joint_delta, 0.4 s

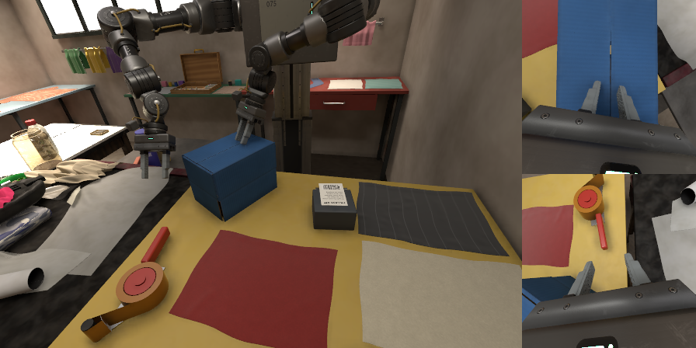R joints 92 54 -129 100 -25 -28 -55, 600 -406 986, 58 1 -81, 1 -100 0, 55. L joints 87 -15 -112 99 -54 -33 147, 410 -170 1009, 32 -39 -86, -78 -63 0, 31. Torso joints 891. Base. Camera 1176 18 1366, -83 -14 -54, -11 99 -8

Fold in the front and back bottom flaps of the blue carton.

R503502500500497503500500 L497498499493503504495499 T497 B500500500
